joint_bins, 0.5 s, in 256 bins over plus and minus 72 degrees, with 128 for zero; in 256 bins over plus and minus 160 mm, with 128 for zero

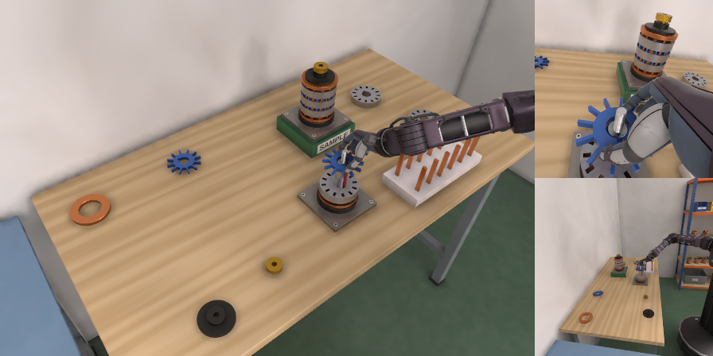R joints 93 74 -115 95 38 -44 121, 553 -431 153, 45 24 -86, 51 -86 2, 36, tips 14 6 105, 12 71 105, 5 38 52, -9 36 47, -18 35 43. Torso joints 712. Base. Camera 427 355 891, 27 -64 -72, -92 -38 0

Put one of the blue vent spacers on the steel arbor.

125 127 128 127 125 130 131 65 128 128 128 128 128 128 128 128 128 128 128 128 128 128 128 128 128 128 128
